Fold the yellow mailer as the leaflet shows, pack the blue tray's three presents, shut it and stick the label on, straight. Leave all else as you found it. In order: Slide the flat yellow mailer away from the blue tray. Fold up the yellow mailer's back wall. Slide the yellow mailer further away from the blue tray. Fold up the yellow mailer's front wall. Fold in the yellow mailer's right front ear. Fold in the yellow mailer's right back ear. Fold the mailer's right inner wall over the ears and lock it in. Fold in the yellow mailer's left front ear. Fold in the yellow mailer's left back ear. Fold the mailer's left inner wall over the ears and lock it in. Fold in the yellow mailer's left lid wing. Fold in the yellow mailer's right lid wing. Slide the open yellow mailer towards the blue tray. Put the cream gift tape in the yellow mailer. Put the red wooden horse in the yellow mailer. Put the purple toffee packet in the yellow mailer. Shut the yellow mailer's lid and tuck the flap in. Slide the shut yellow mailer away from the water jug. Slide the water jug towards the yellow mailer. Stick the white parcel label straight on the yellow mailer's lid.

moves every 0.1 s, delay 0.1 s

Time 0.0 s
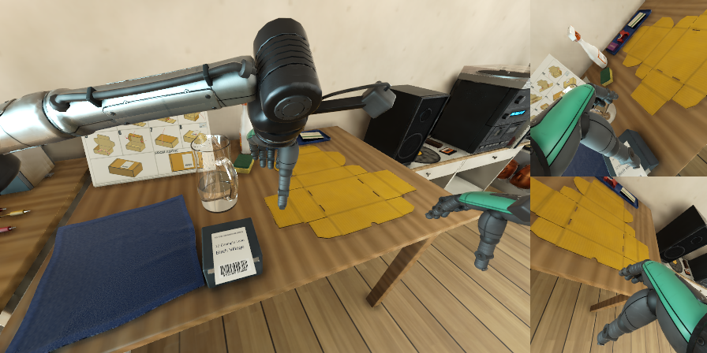C536 R595581310500600499496501600096t515488623i521606624m504606625r487607622l472604602e618570214 L506554323500600500504500400096t515512623i521394624m504394625r487393622l472396602e423522285 E497521

hold
R500496499 L500496499e502505501
R500488499501500500500e497496502 L500487498501500500500e505509501
R500478499e495491503 L500478498e508508499
R500472499e495484504 L500472498e510503496
R500471499e497478503 L501471499e510499494
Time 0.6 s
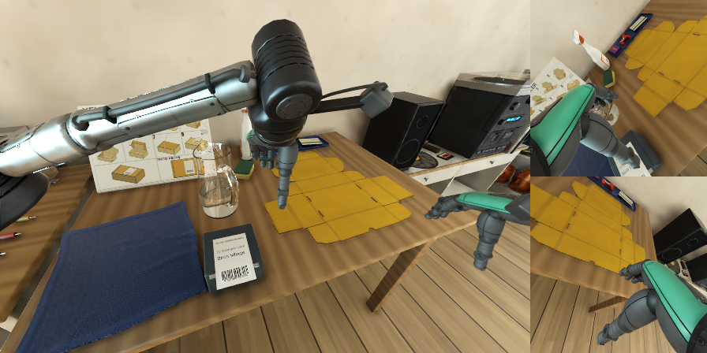C535 R595581313499600500496499600096t515488623i521606624m504606625r487607622l472604602e617575218 L505553325500600501504501400096t515512623i521394624m504394625r487393622l472396602e425530287 E497521

R500475500e498477501 L500475500e509497493
R500479500e498478499 L500480501e508496493
R500481501e498480499 L500482501e509499493
R500485500e497482499 L500486501e510503492
R500493500499500500500e496488498 Le510509493
